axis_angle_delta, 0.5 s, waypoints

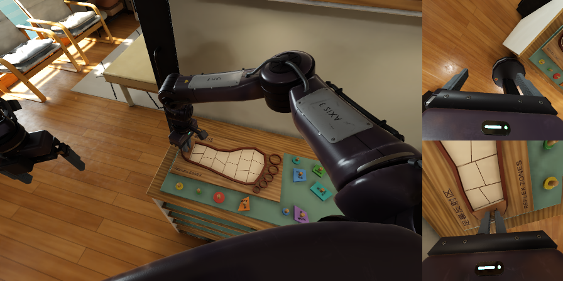R 549 -47 55, 0 0 -100, -69 73 0, 11. L 435 289 255, 0 0 -100, 0 -100 0, 110. Base. Camera 126 -19 679, 56 -17 -81, -29 -96 0

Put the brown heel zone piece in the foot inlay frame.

right position: 0.2 -0.2 -0.5; gripper: 0.0
left position: 0.0 0.0 0.0; rotation: 0.70 -0.71 0.08 0.1
base: 0.0 0.0 0.0
